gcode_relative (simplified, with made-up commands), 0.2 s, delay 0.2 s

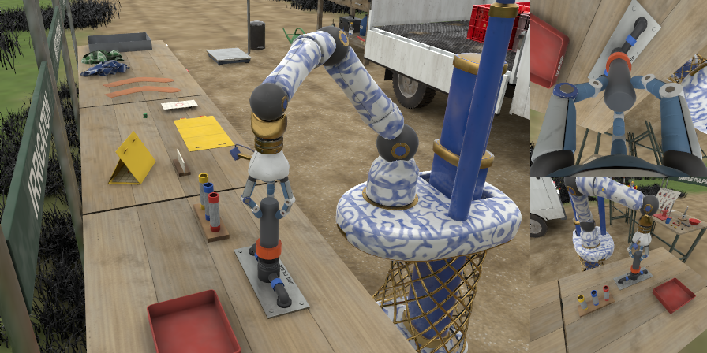R 490 179 194, -1 0 -100, -99 -14 1, 36, tips 0 -25 146, 24 14 146, -22 13 146. Base. Camera 767 1031 743, -27 -85 -46, -95 30 0

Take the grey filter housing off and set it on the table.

G91 G1 X-1.9 Y0.1 Z48.2 A0.0 B0.0 C0.0 S21.1
